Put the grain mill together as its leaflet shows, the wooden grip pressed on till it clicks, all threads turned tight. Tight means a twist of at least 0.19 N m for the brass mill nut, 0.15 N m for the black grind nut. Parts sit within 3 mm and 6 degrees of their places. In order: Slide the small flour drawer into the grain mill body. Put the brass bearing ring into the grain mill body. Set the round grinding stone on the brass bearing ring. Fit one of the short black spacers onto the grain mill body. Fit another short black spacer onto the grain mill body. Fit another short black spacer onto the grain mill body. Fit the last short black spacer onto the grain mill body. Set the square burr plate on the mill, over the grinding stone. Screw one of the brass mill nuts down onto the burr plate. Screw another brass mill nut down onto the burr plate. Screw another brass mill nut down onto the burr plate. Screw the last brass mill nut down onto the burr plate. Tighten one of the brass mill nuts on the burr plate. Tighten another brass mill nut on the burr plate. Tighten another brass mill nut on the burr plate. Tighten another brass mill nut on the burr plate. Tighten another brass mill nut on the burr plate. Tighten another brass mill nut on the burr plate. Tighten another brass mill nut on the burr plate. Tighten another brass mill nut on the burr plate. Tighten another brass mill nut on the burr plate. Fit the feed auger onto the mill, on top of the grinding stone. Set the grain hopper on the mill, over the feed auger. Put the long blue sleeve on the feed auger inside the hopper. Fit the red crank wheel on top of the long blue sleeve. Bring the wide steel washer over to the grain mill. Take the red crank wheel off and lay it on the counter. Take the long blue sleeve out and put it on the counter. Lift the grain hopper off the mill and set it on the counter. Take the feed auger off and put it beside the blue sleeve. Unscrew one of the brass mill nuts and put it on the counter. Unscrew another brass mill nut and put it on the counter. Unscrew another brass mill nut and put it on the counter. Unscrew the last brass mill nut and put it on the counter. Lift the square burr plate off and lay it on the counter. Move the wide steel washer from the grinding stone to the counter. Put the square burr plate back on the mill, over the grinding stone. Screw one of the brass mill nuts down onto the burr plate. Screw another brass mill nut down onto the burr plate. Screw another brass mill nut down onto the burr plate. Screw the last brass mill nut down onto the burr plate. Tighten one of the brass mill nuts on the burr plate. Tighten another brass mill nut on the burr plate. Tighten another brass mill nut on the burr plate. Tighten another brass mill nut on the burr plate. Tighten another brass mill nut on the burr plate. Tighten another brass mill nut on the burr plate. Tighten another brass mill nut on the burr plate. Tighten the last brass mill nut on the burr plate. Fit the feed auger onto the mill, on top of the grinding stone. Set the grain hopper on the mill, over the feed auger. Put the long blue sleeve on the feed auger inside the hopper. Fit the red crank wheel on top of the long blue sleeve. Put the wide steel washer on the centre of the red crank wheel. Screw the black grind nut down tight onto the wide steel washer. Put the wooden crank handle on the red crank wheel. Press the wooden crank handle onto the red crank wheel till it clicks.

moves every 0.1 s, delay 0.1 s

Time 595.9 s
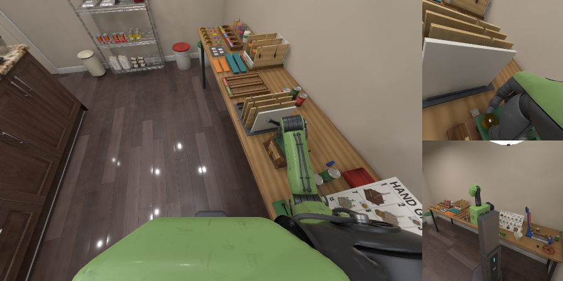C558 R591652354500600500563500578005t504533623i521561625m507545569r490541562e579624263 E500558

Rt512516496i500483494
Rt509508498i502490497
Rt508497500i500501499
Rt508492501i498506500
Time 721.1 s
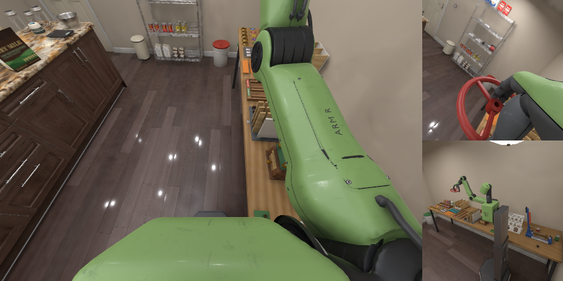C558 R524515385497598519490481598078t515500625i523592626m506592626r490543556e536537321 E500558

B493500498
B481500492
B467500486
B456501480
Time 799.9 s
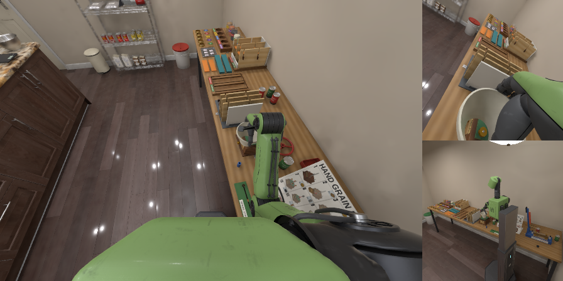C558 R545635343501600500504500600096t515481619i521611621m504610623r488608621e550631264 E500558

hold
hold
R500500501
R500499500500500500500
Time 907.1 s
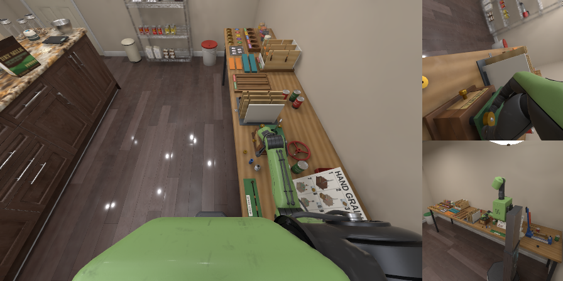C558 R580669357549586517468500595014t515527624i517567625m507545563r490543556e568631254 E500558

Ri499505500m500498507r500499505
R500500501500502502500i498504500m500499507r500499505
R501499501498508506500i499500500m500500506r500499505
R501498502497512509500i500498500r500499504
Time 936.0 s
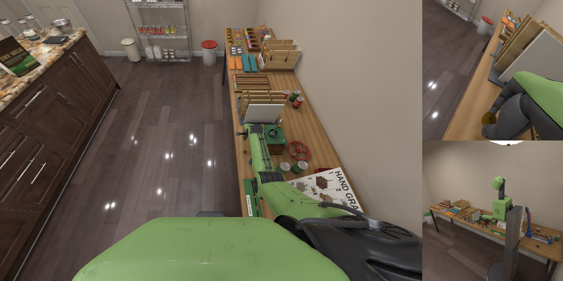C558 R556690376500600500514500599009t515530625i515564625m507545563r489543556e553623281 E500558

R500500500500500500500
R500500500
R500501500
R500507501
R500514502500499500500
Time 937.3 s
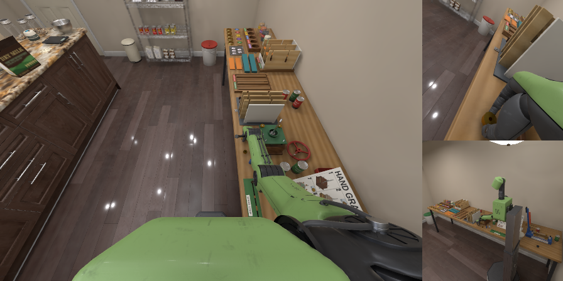C558 R556698378500600500513500599009t515530625i515564625m507545563r489543556e552620286 E500558

R500498500t500499500i500501500
R500495500t500498500i500502500
R500484500t500497500i500503500
R501472501500500499500t500496500i500504500
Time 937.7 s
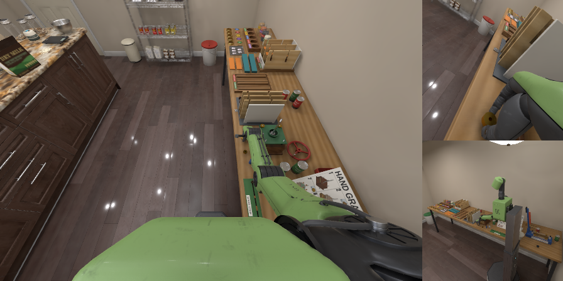C558 R556694378500600500513500599012t515528625i515566626m507545563r489543556e553621284 E500558

R506463501500498497500t500492500i500507500m500499505r500498504
R512460502501495493500m500498507r501497506
R517467503501491490500m500499508r501497507
R519476505501489488500m500500506r500499506
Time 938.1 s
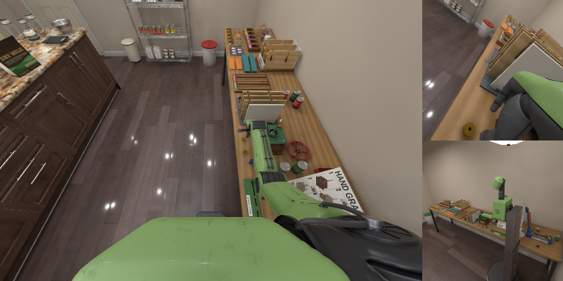C558 R560681378506600501508498600022t515521625i515572626m507543568r490540560e554623281 E500558

R521481505501489487500m500501504
R521481504501489487500m500500502r500501503
R521481504501489487500m500500502
R520481504501489486500
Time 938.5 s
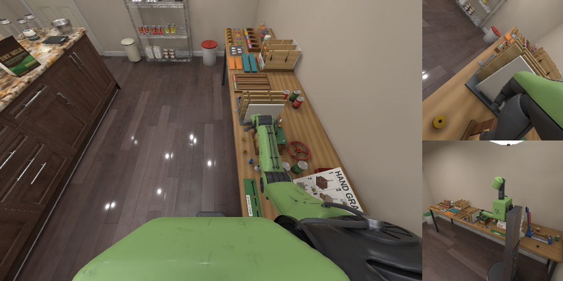C558 R569672380525597505491497600023t515520625i515573626m507543573r490540566e558623281 E500558

R519481503501489487500
R518482503500490488500
R514485502500492490500
R511488502500494492500
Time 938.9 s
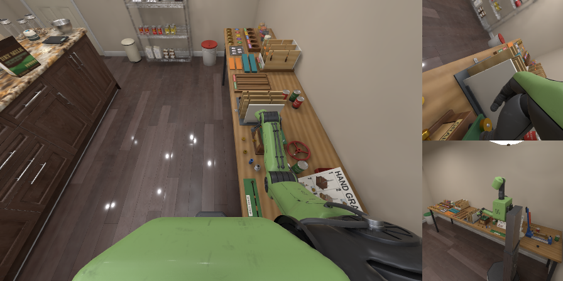C558 R578664382541591511476499597023t515520625i515573626m507543574r490540566e562622281 E500558

R506494500
hold
R500500500500500500500
hold
R500500500500501501500
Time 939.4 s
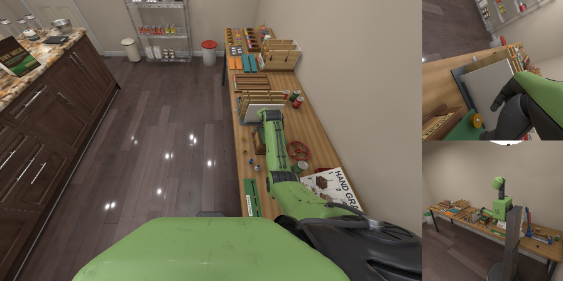C558 R580662382545588513472500596023t515520625i515573626m507543574r490540566e563622281 E500558

R501501501499505504500
R501503501498510508500
R502504502498513511500
R502505501498515511500
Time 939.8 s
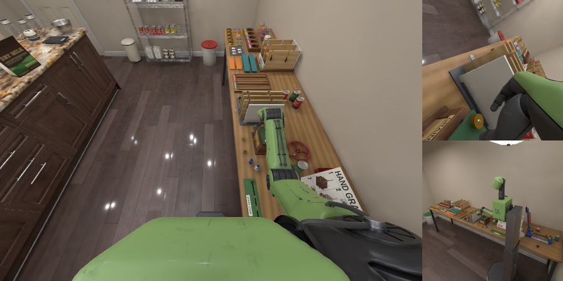C558 R580663383539592507482500598023t515520625i515573626m507543574r490540566e563621283 E500558

R502503501499515511500
R502504501500515511500
R502504501501515511500
R502503501501515510500
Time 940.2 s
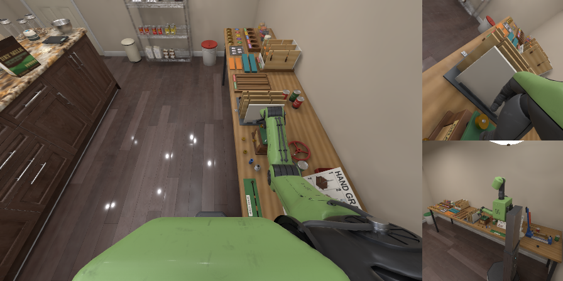C558 R580665383524597499504500600023t515520625i515573626m507543574r490540566e564618286 E500558

R502504500501515510500
R502504500502515510500
R502504499503515510500
R502504499504515510500
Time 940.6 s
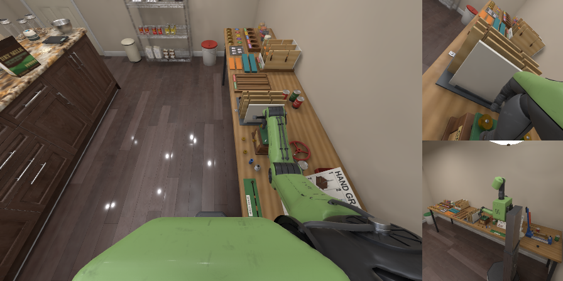C558 R581667383507600498528500596023t515520625i515573626m507543574r490540566e565617287 E500558

R502504499504514509500
R502504499503513508500
R502504499503512508500
R501504499503511507500
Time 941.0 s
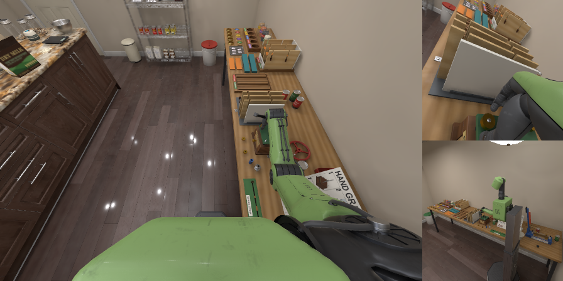C558 R581668383496600502544500590023t515520625i515573626m507543574r490540566e566618286 E500558

R501502499502506504500
R500500500501502501500
hold
hold
Rt500506500i500493500
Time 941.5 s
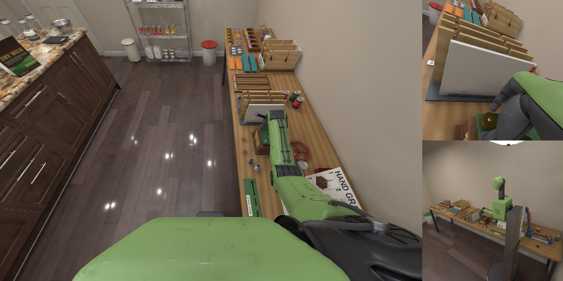C558 R581669383491599505551500586023t515520625i515573626m507543574r490540566e566618285 E500558

hold
Rt500506500i500493500
Rt500505500i500493500
Rt500505500i501493500
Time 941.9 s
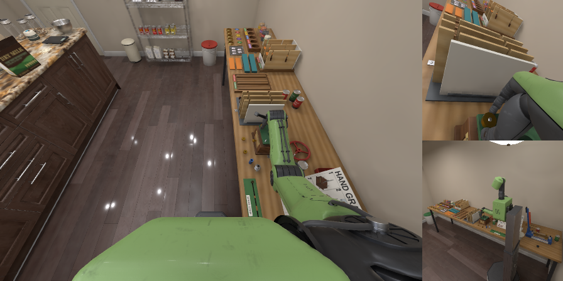C558 R581669383491599505551500586013t515526625i515566626m507543574r490540566e566618285 E500558

Rt500505500i501493500
Rt500506499i501492498
Rt501518494i503480492m500500497r500500498
Rt503530488i506469485r500500497
Rt504533485i507466483m500500497
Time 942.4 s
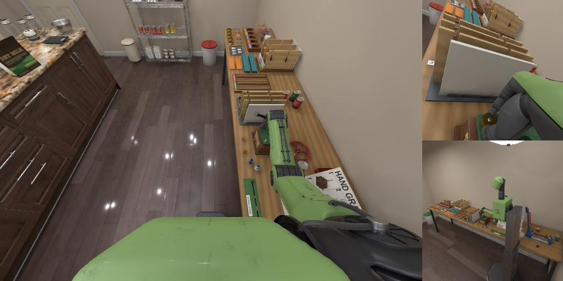C558 R581669383491599505551500586008t515529625i515562626m507543573r490540565e566618285 E500558

R499499500499497498500t504534485i507466483m500500497r500500497
R498499500497491494500m500500497r500500497
R497499501496486491500m500500497
R497499501496484490500t502533486m500500497r500500497
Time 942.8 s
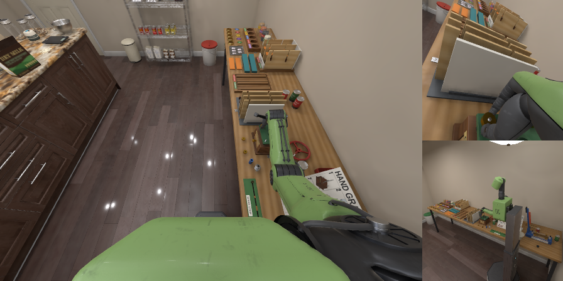C558 R581669383498600501541500591007t518530624i515561626m507544569r490540561e566618286 E500558

R497500501496484490500
R496500501497484490500t499533486m500500497r500501497
R496500500498484490500
R496500500498484490500m500500497r500501498
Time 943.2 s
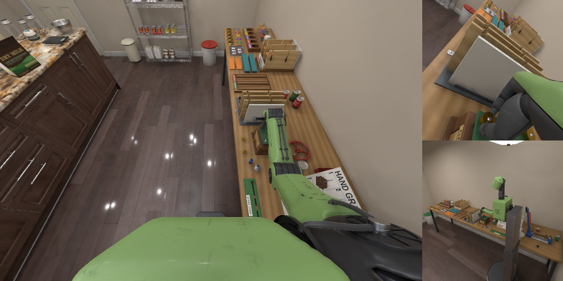C558 R581669383511599498522499597007t520530624i515561626m507544566r490541558e565617287 E500558

R496500500498484490500
R496500499499484490500
R496500499500484489500t498533486m500501499r500501499
R496501498500485489500
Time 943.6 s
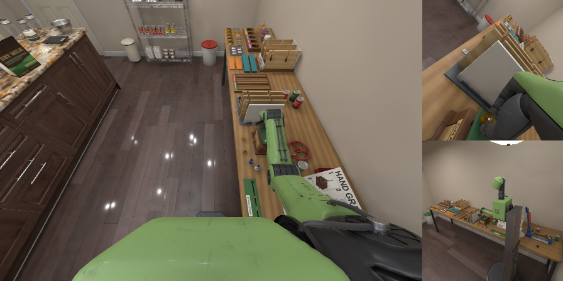C558 R581669383528596501497500600008t518530624i515562626m507544564r490542556e563619285 E500558

R497501498501485489500
R497501498502485489500
R497501497502485488500
R498501497503486488500
